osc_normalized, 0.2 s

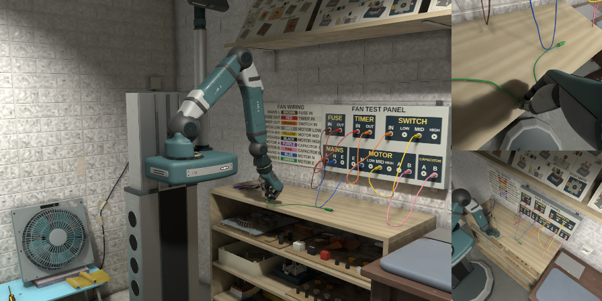R 103 397 24, -52 11 -85, 80 41 -44, 0, tips 15 42 124, 17 51 126, 7 45 63. Base. Camera 1241 -838 457, -75 65 -14, 66 75 -1

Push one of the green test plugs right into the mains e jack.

[0.000, 0.000, 0.000, 0.000, 0.000, 0.000, 1.00, 0.000, 0.000, 0.000, 0.000, 0.000, 0.000, 0.000, 0.000, 0.000, 0.000, 0.000, 0.000]
